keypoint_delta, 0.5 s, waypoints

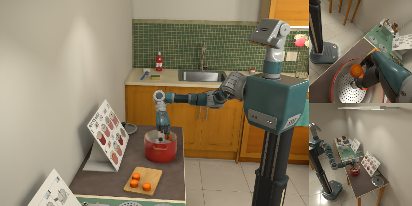R 83 768 1573, 10 99 2, 13 1 -99, 21, tips 15 22 124, 15 73 125, 6 45 63, -10 42 56, -22 42 51. Base. Camera 912, 1 34 94, 100 -2 0

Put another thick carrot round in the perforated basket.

R500546500501500486497500516t501511498i501489498m500500500r499500501l500500500
